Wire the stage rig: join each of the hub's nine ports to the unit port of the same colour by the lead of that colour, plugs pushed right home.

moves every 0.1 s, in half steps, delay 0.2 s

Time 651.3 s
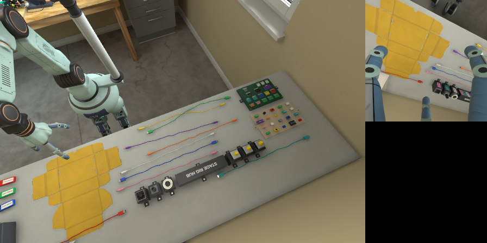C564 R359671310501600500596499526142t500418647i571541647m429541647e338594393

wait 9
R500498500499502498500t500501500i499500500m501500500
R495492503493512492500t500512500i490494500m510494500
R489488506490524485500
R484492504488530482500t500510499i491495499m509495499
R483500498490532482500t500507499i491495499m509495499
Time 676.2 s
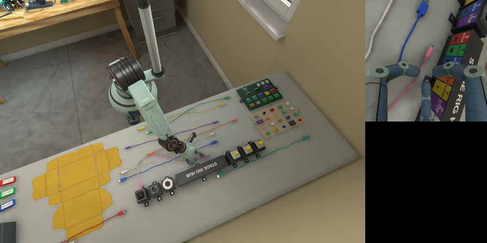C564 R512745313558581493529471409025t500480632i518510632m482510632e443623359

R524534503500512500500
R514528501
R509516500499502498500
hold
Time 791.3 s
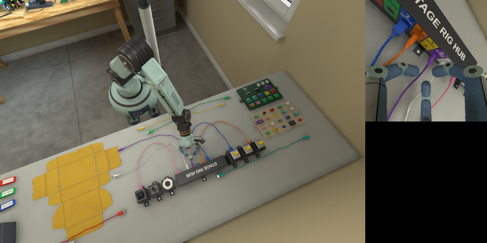C564 R498739312516579440416479450025t500479633i517510633m482510633e450615375

R420494487502536504500
R420494487500538504500
R420496487500536504500
R419498485502536504500
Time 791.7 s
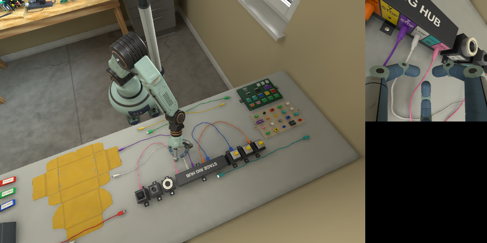C564 R480736309498579439406478474025t500480633i517510633m482510633e445612375

R419498485502536504500
R420498482502536504500
R421500484502536504500
R421502484502536504500
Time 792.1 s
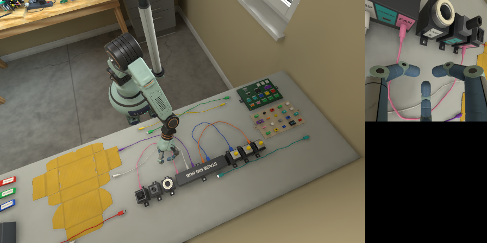C564 R462736306480580443403476500025t500480633i517510633m482510633e441612373

R420504482502536504500
R420504482502536504500
R420504482501536502500
R420504482503536501500
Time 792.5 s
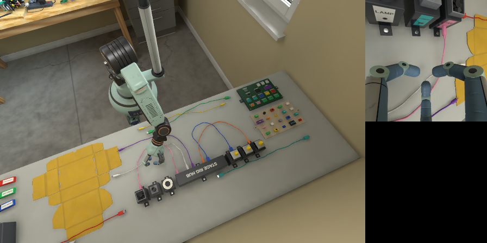C564 R443736302464580452407474526025t500480633i518510633m482510633e437612369

R420506482503534501500
R420508480502534504500
R423512481502534504500
R427516483503534501500
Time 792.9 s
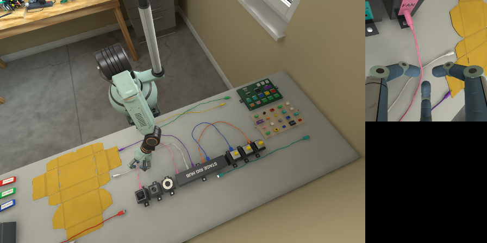C564 R425737299453581465417473549025t500480633i518510633m482510633e432614363

R434518484503530501500
R447520486503524501500
R471512493500514500500
R492504498
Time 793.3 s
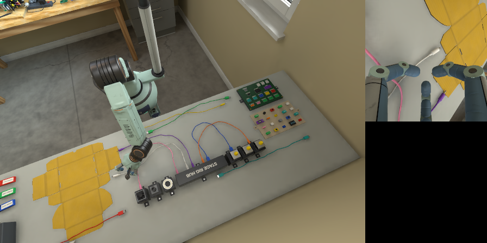C564 R409741295445581479432471567025t500480633i518510633m482510633e428619356

hold
hold
R484514491501502502500
R465530483501504502500
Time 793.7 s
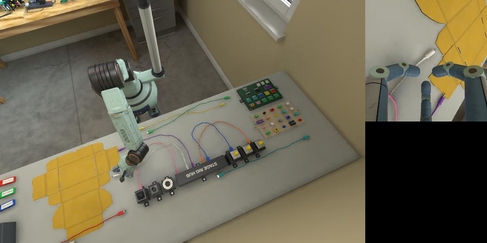C564 R405742294444581483436471571025t500480633i518510633m482510633e426621353

R463538482500504500500
R471536484
R482532492498502501500
R486528496
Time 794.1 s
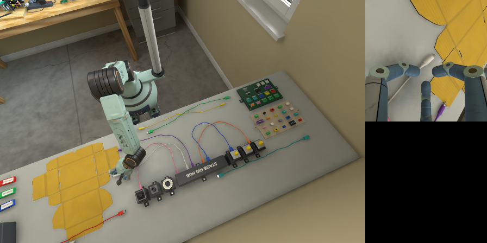C564 R400748291443581485438470573025t500480633i518510633m482510633e424625349

R494516497
hold
Rt500499500
hold
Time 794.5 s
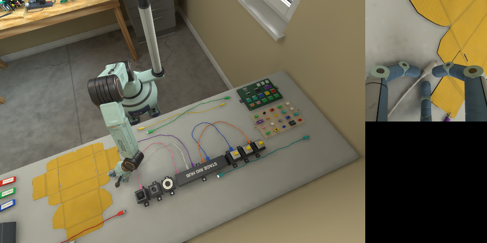C564 R397753290443581485439471573024t500480632i518510633m482510633e423629345

R500504500t500504500i496498500m505498500
R498504501
R498506501t500504501i496497500m504497500
R498506501t500504501i496497500m504497500
R499506503i496497500m504497500
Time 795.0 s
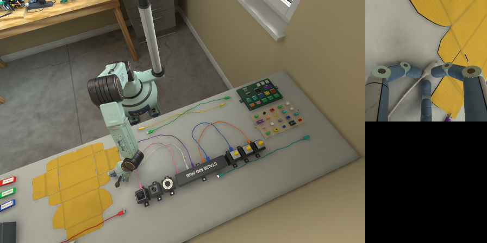C564 R397753290443581484439471573018t500483632i515509633m485509633e423629345

R499508503t500504500i495498500m504497500
Rt500505500i495498500m504497500
Ri499500500m504497500
Rt500499500m504497500
